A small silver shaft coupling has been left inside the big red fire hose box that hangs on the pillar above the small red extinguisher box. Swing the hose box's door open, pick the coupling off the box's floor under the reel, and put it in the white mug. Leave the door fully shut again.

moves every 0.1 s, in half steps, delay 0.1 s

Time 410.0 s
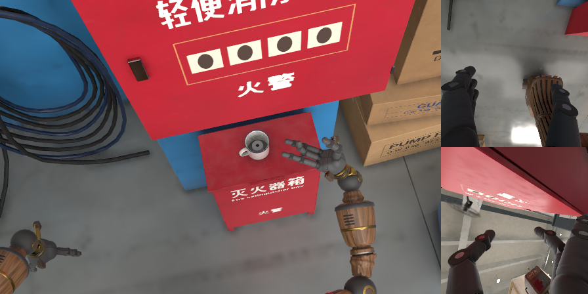C567 R523890403449417523418555516069t500456645i523601630m500543647r477600631e556949305 L311951340500600500598500517126t500576645i523426647m500426647r477426647e301850266

R503526479
R503514487
R501504496
hold
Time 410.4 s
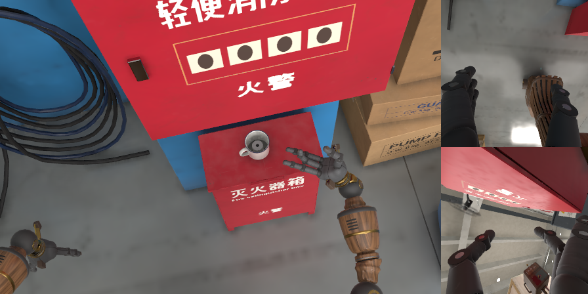C567 R524894400449417522418555516069t500456645i523601630m500543647r477600631e558946302 L311951340500600500598500517126t500576645i523426647m500426647r477426647e301850266

hold
hold
hold
hold
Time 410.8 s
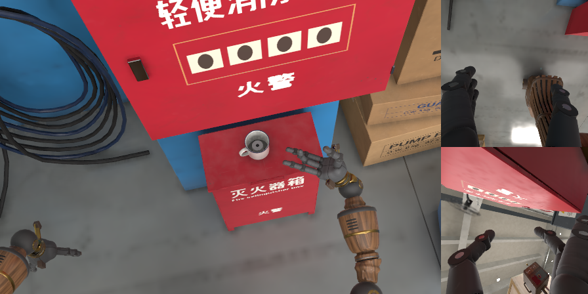C567 R524894401449417522418555516069t500456645i523601630m500543647r477600631e558946302 L311951341500600500598500517126t500576645i523426647m500426647r477426647e301850266

hold
hold
hold
hold
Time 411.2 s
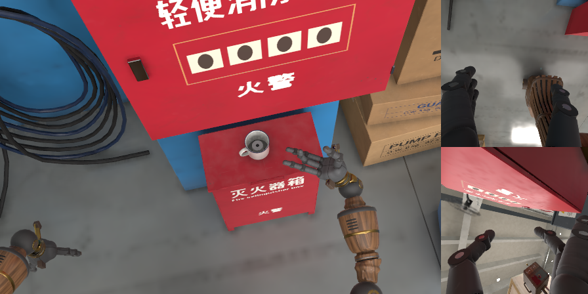C567 R524894401449417522418555516069t500456645i523601630m500543647r477600631e558946302 L311951341500600500598500517126t500576645i523426647m500426647r477426647e301850266

done
